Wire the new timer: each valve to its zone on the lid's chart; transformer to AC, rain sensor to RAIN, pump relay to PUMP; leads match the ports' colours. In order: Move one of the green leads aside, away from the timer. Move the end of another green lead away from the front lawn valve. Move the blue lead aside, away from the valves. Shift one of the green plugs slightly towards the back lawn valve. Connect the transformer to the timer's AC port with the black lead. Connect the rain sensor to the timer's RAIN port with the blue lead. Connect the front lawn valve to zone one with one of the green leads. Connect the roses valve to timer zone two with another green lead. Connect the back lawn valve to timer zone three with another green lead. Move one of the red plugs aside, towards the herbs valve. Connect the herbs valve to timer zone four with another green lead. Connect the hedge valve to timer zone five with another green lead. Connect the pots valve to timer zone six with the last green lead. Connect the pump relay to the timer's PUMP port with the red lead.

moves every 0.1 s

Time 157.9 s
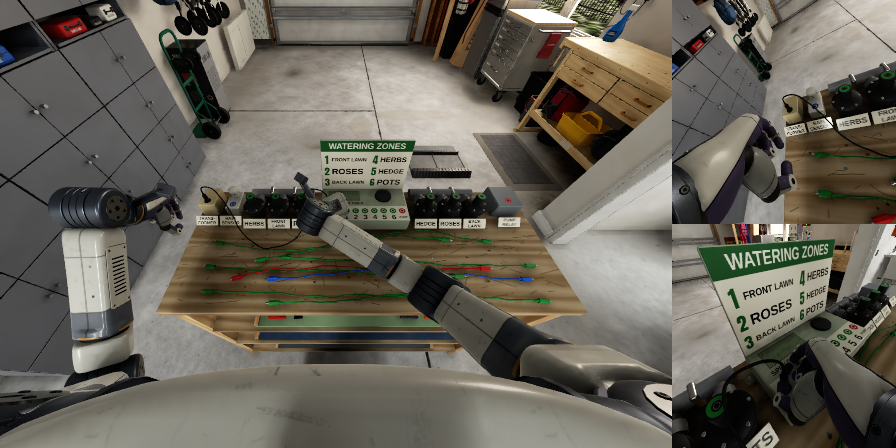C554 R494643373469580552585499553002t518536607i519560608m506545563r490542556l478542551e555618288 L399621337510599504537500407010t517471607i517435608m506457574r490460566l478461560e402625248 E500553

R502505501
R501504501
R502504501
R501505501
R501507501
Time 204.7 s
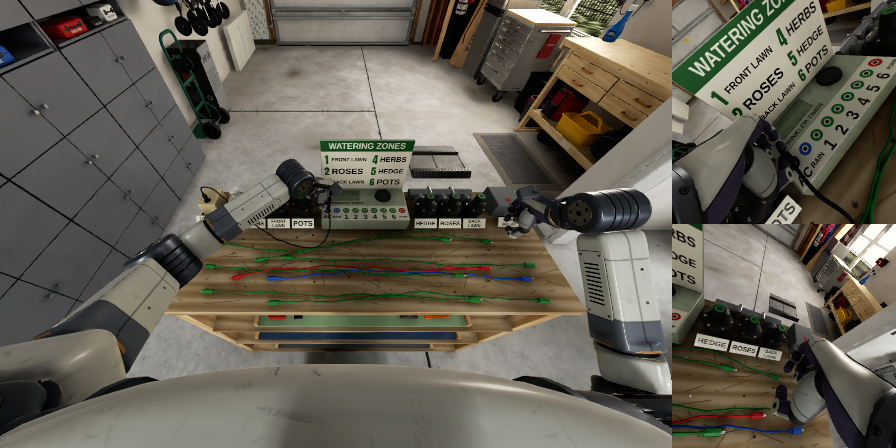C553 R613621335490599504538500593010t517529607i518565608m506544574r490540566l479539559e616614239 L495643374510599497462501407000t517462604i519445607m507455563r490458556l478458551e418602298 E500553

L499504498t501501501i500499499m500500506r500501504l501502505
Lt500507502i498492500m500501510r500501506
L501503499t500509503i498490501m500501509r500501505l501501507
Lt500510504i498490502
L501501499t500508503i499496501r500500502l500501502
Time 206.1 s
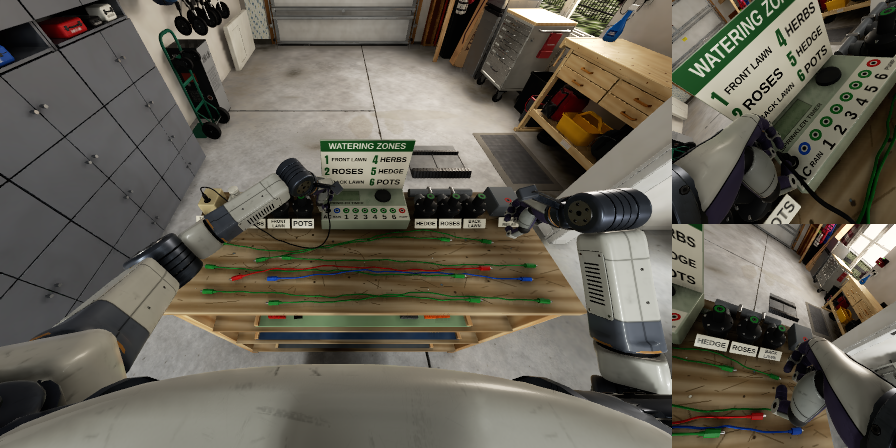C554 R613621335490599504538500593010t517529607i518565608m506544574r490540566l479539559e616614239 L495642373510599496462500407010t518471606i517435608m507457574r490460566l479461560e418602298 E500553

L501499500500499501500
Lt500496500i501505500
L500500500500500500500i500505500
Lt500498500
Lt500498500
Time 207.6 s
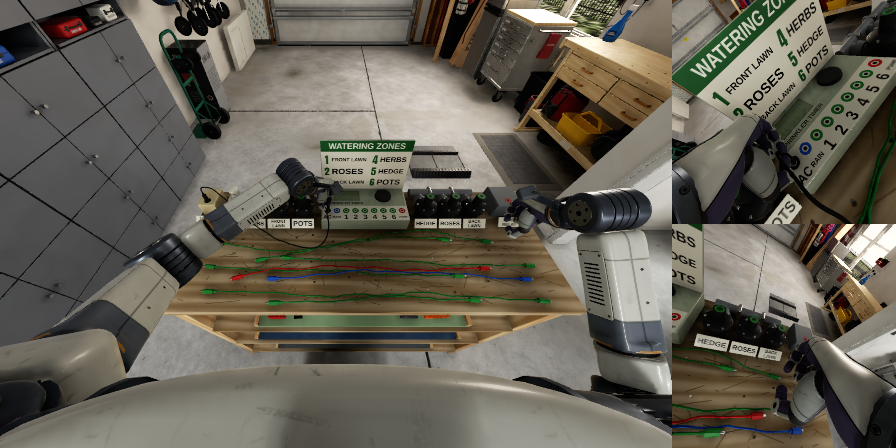C553 R613621335490599504538500593010t517529607i518565608m506544574r490540566l479539559e616614239 L495642373510599497463501407000t518464605i519446607m507457568r490460560l479460555e418602298 E500553

L499515500t500498499i501503499m500500497r500499498l500499498
L499518499t500498500m500499498
L499520499m500499500r499498500
L499520499t500496500i500506498r499498500
Lt500493499i501509497
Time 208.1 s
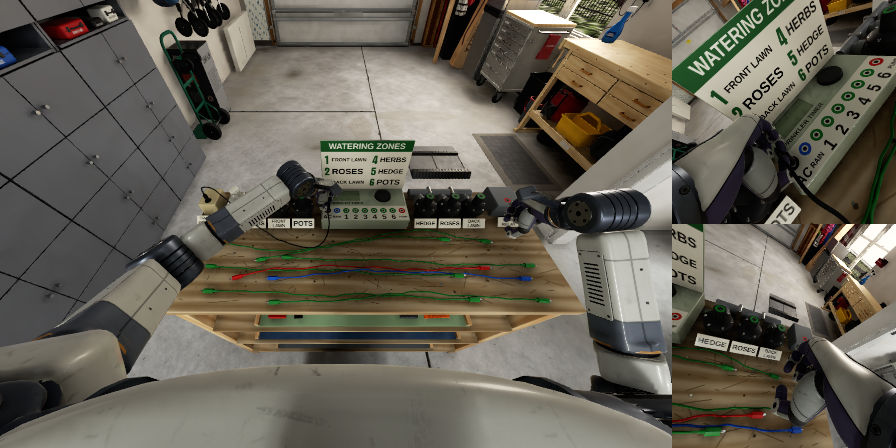C553 R613621335490599504538500593010t517529607i518565608m506544574r490540566l479539559e616615240 L495643375511599498462502407000t518463603i519444606m507456565r490458558l479459553e419603299 E500553

Lt501489497i502513495m500500499r500499499
Lt502487496i503514494m500500498r500499498l500499499
L499515499m500499498
L499511499
L499506499t501488496i502513494r500500499l500500499
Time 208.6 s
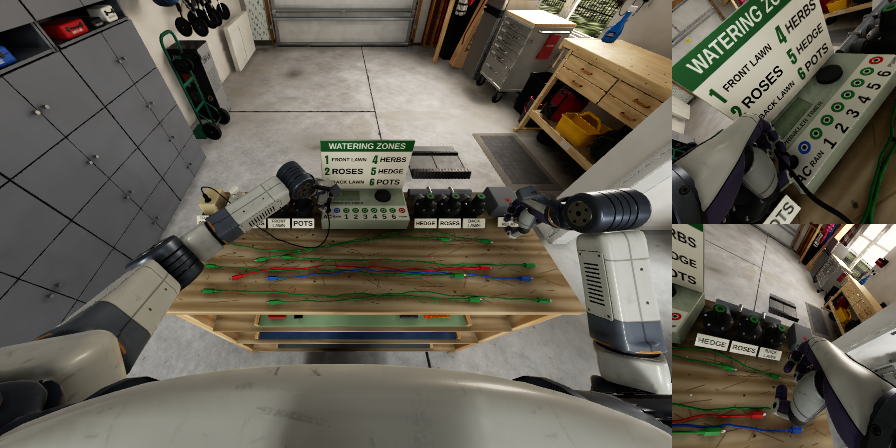C553 R613621335490599504538500593010t517529607i518565608m506544574r490540566l479539559e616614240 L495644374510599497462502407000t518464604i519445607m507455564r490457557l478458552e418603298 E500553

L500501499t501489496i502512494m500500499
L500497499t501491497i502510495
L500496499t500493497i500508496
L500496499t500495498i499506497
L501499500t501496498
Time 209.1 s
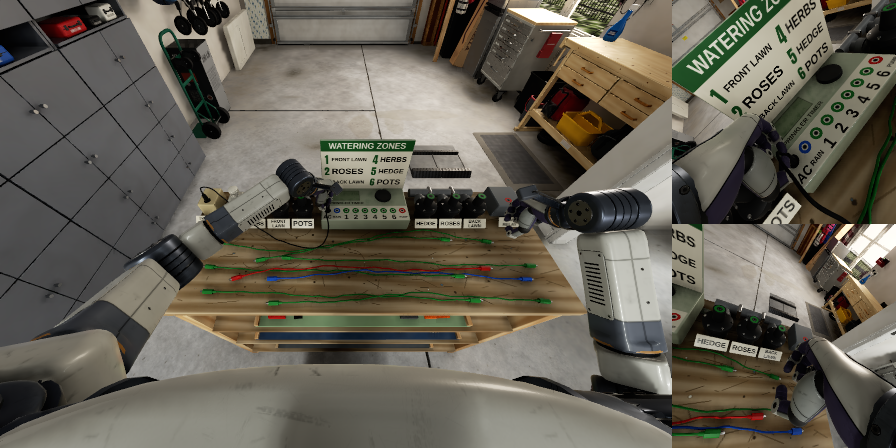C554 R613621334490599504538501593010t517529607i518565608m506544574r490540566l479539559e616614239 L494643373510599496463500407000t517464606i519446608m507455563r490457556l478458551e418602297 E500553

L500502500t501497499i501504498m500500501
L500504500t501498499m500501502r500501502l501501502
L500506500i501503499m500501504r500501503l501501503
Lm500501504r500501503l501501503
L500505499t500498500i500502499m500500504r500501503l500501503
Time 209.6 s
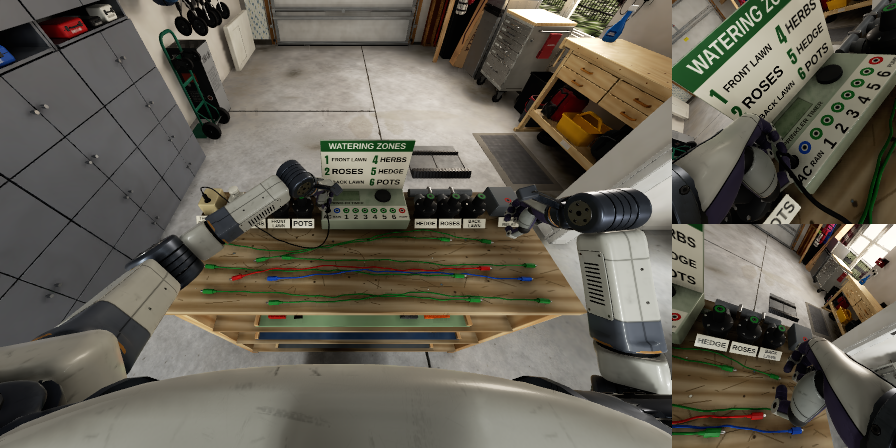C553 R613621335490599504538500593010t517529607i518565608m506544574r490540566l479539559e616614239 L495643373510599497463501407000t517464606i519446608m507456566r490458559l479459553e419603298 E500553

Lm499500503r500501503
Lm499500503l500501502
Lr500500502l501500502
L499503500m500500502
L499501500t500499500m500500502r500500502
L500499500l500500501
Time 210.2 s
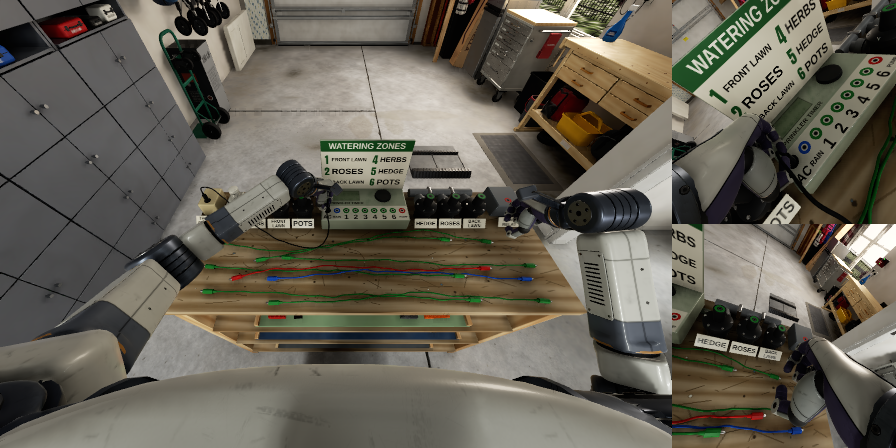C554 R613621335490599504538500593010t517529607i518565608m506544574r490540566l479539559e616614239 L494643373510599496462500407000t517464606i519446608m506457571r490459563l479460557e418603297 E500553

L500497500i500502499
L500496500t501501501i500499500m500500501
L499496500t500504501i499494500m500500502r500500501l500500501
L494496502t501506501i499490500r500500502
L488494504m500500502l500500501
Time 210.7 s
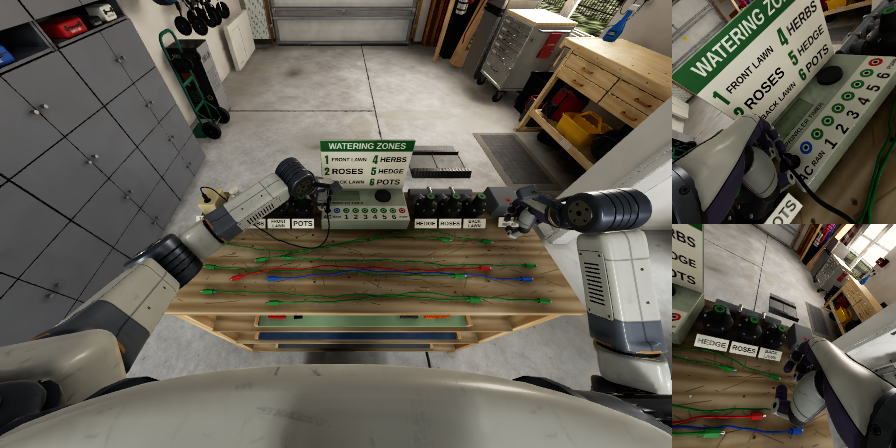C554 R613621335490599504538500593010t517529607i518565608m506544574r490540566l479539559e616614239 L494642373510599496463500407002t517466607i518442608m506457573r490459564l478460558e418602298 E500553

L484489507t500503500
L484484507t500501499e489488503
L486479506l501501501
L489476501
L490479487500497500500
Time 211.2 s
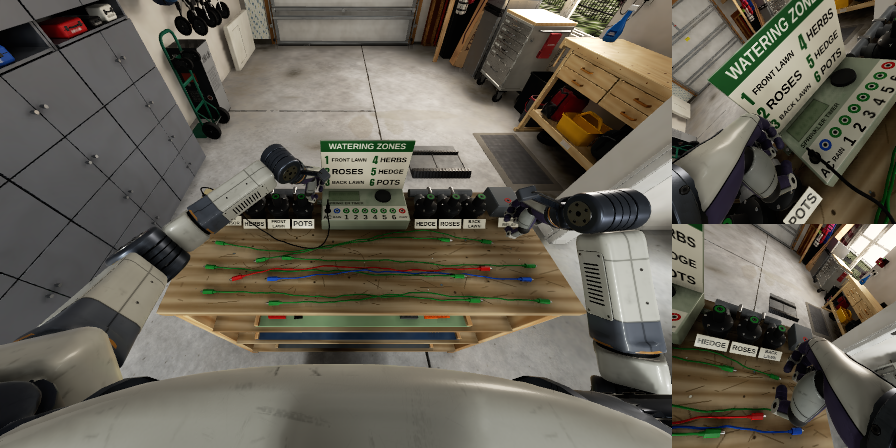C554 R613621335490599504538500593010t517529607i518565608m506544574r490540566l479539559e616614239 L487634376510599496463500407009t518470606i518436608m506457574r490459566l479461559e413597299 E500553

L488482472500493500500
L482485461500488500500
L475485457500484500500
L470487458499481500500
L466489462499480500500
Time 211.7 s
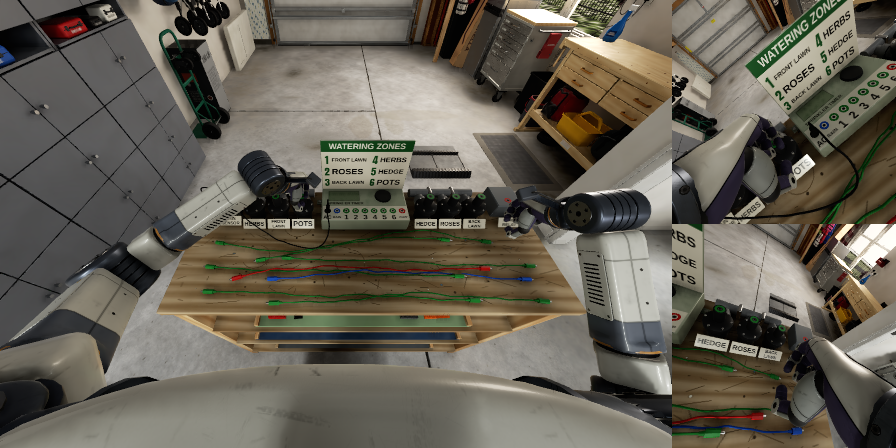C554 R613621335490599504538500593010t517529607i518565608m506544574r490540566l479539559e616614239 L476625358511599499484501401009t518470606i518436608m506457574r490459566l479461560e400599289 E500553

L462492465499480500500e471497476
L459494468499480500500
L457495471499481501500
L455496473499481501500
L457498477499482500500
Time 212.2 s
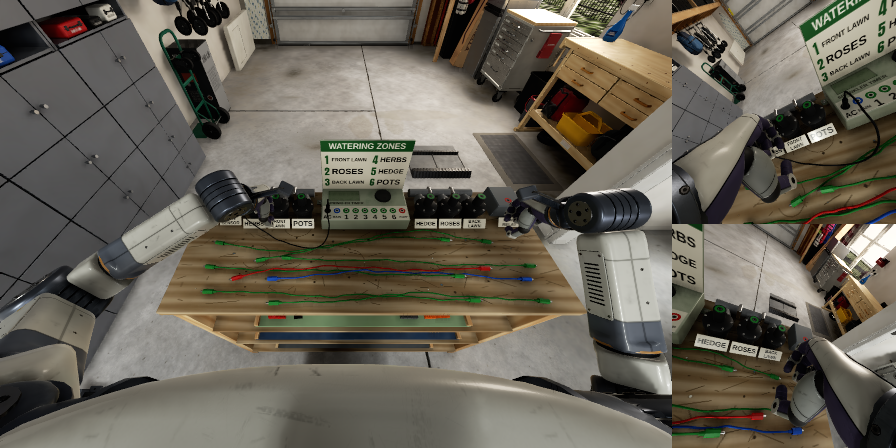C554 R613621335490599504538500593010t517529607i518565608m506544574r490540566l479539559e616614239 L455621342510599502518500402009t518470606i518436608m506457574r490459566l479461560e385597276 E500553

L461499480499484500500
L468499485500487500500
L474500489500491501500
L485500495
hold
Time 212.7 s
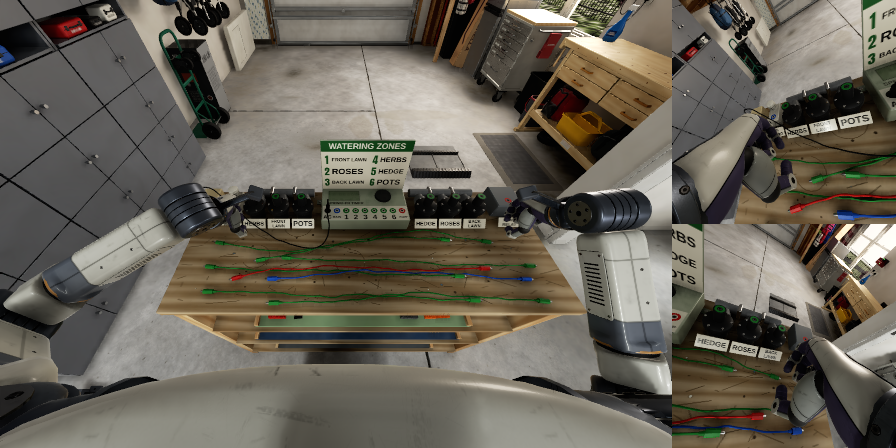C554 R613621335490599504538500593010t517529607i518565608m506544574r490540566l479539559e616614239 L440620335509599504538500407009t518470606i518436608m506457574r490459566l479461560e377592265 E500553

hold
L501501500
hold
Le506511498
L500500500e514525494
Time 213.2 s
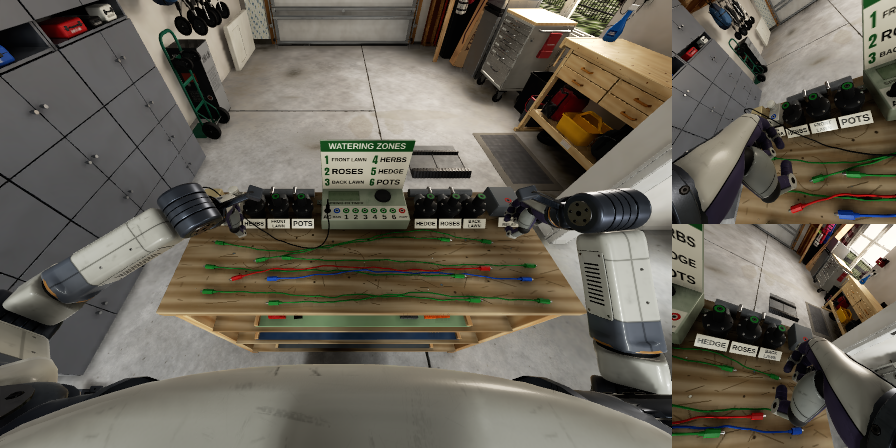C554 R613621335490599504538500593010t517529607i518565608m506544574r490540566l479539559e616614239 L440620335509599504537500407009t518470606i518436608m506457574r490459566l479461560e377593265 E500553

Le521536492
Le525538491
Le529538492
Le533537492
Le536536492
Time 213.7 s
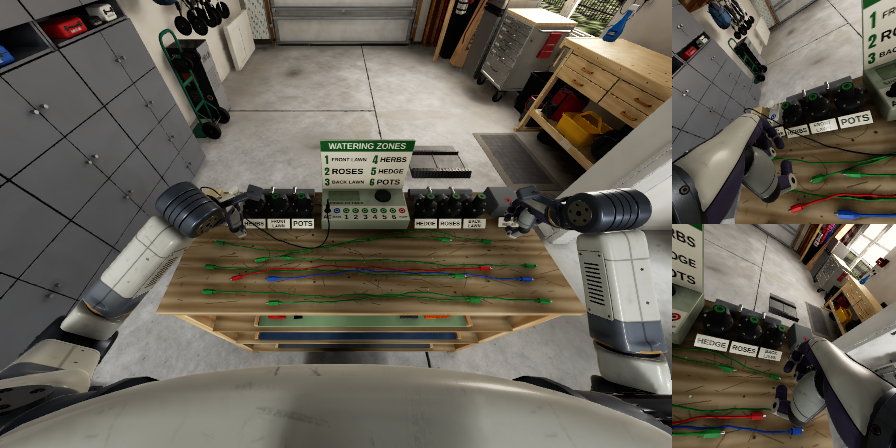C554 R613621335490599504538501593010t517529607i518565608m506544574r490540566l479539559e616614239 L440620335510599504537500407009t518470606i518436608m506457574r490459566l479461560e390612261 E500553

Le540534493
Le542531494
L500500500e544528495
Le546525496
Le548521497
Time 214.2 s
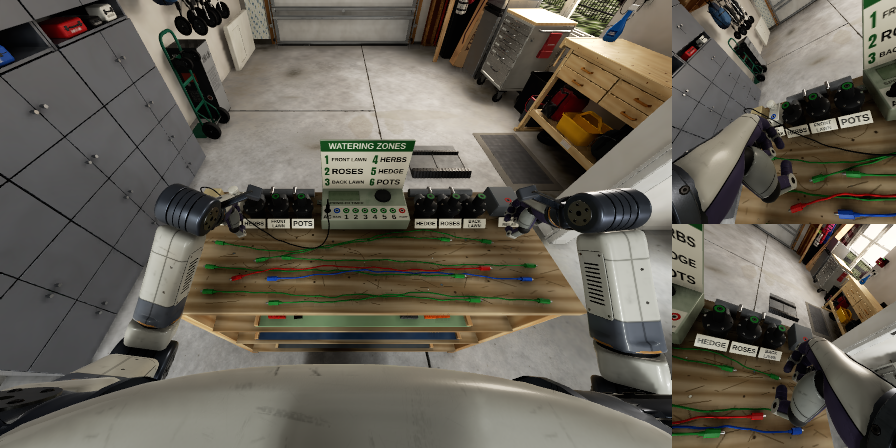C554 R613621335490599504538500593010t517529607i518565608m506544574r490540566l479539559e616614239 L440620335510599504537500407009t518470606i518436608m506457574r490459566l479461560e412628257 E500553

Le551518498
Le546513498
hold
hold
L499500500500499500500
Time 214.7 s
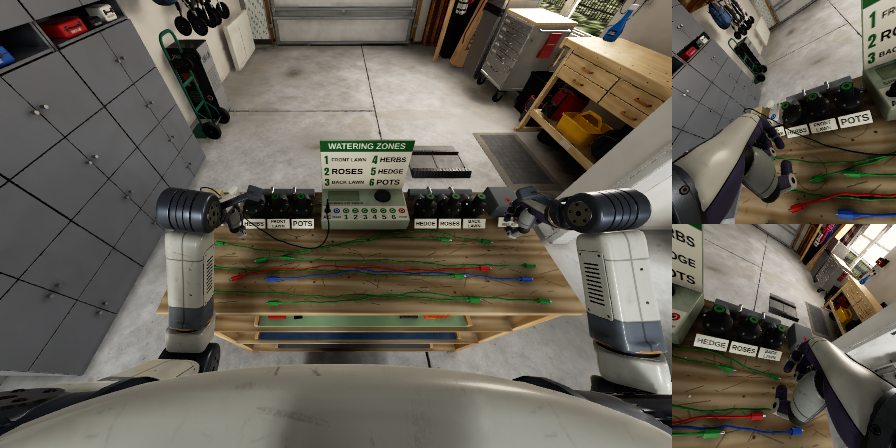C554 R613621335490599504538500593010t517529607i518565608m506544574r490540566l479539559e616614239 L440621335509599504537500407009t518470606i518436608m506457574r490459566l479461560e428633257 E500553

hold
hold
R509503494499498495500 L507503494499502506500e493499498
R517505488498496489500 L512506487498504512500e489499495
R522507485497495484500 L515508482497505516500e489499495
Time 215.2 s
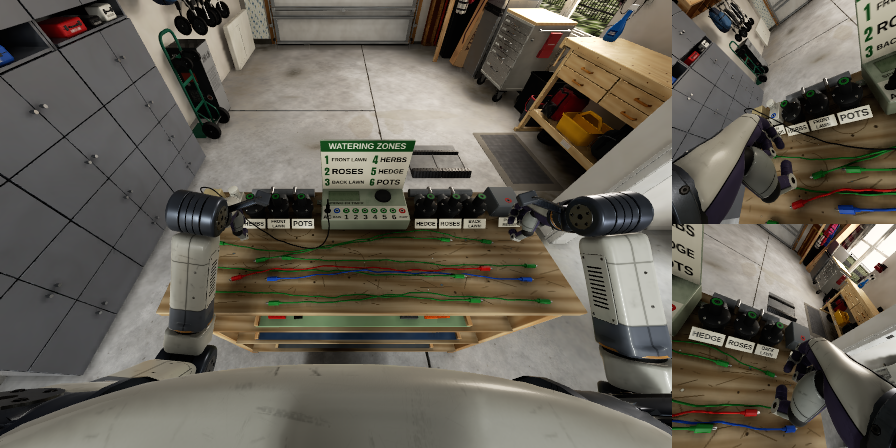C554 R616622333494600502536500593010t517529607i518565608m506544574r490540566l479539559e618613235 L442621333504600503536501407009t518470606i518436608m506457574r490459566l479461560e427633255 E500553

R522507484497495483500 L515509482496505516500
R522509485497494482500 L514512484496505517500
R521511486496494483500 L513513485496506517500
R520512486496494483500 L512515486495506517500e501501495
R520513485496495482500 L512516486495505517500e509504492
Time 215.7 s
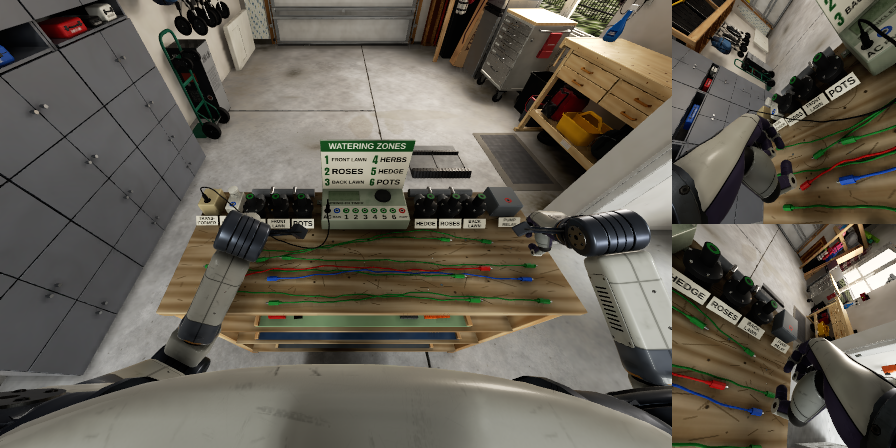C554 R629627324527596497525496597010t517529607i518565608m506544574r490540566l479539559e622609225 L448627324472596497525504403009t518470606i518436608m506457574r490459566l479461560e424633254 E500553

R519515486497494482500 L512517487496505517500e513506488
R518518487497494482500 L511518488497505517500e512506486
R517520488496494482500 L510520490496506517500e512506484
R515522490496495483500 L508521492496506517500e512505484
R513523491497495483500 L507522493496505517500e510504484
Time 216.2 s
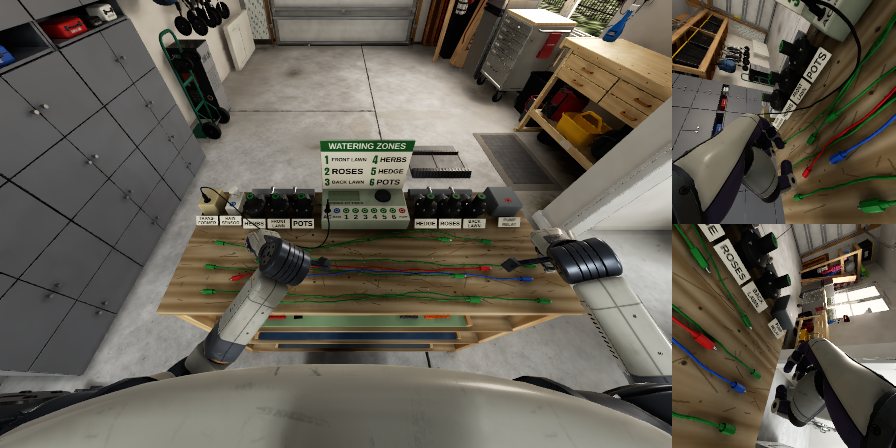C554 R639635318556583495513496599010t517529607i518565608m506544574r490540566l479539559e622606215 L452637318444583495515504401009t518470606i518436608m506457574r490459566l479461560e430636247 E500553

R510525492497494483500 L506522494496505517500e504502489
R508527493496494482500 L505523495496505517500
R505527496496494483500 L503524497496505516500
R503526498497496488500 L502524499497504512500
R501523499499498494500 L501521499498503507500
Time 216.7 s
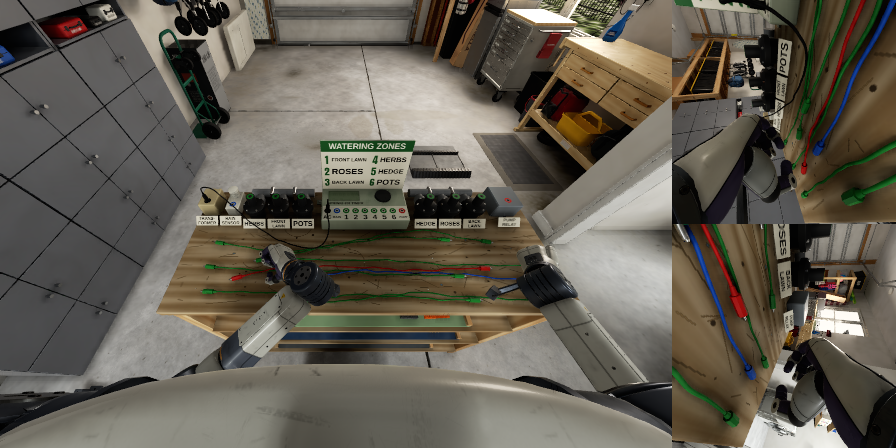C554 R644647315576564497504500600010t517529607i518565608m506544574r490540566l479539559e618609211 L453647316424565496506500400009t518470606i518436608m506457574r490459566l479461560e430636243 E500553

R500514499500499498500 L501513499
hold
L500500500
hold
R501501501 L500501501
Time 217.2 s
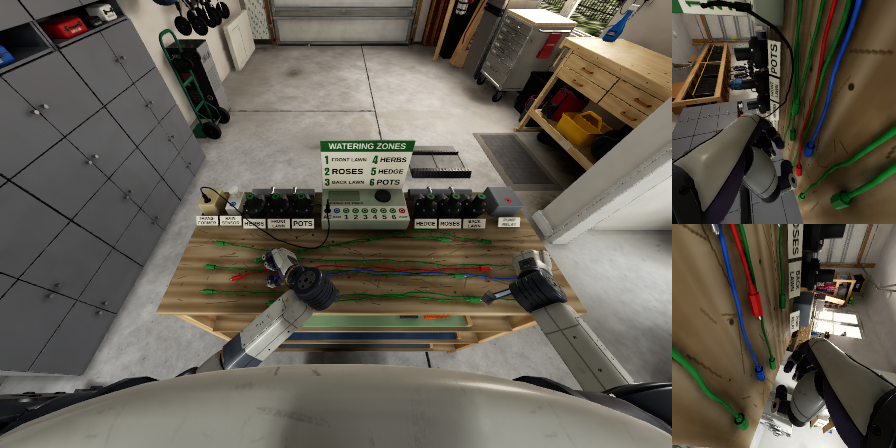C554 R644651315579562498502500600010t517529607i518565608m506544574r490540566l479539559e616610210 L453651316421562496504500400009t518470606i518436608m506457574r490459566l479461560e430636242 E500553

R501508501 L499508501
R502514501 L499515501
R502518501 L499519501501500500500
R501517501501500499500 L500518501
R500515500 L500515500
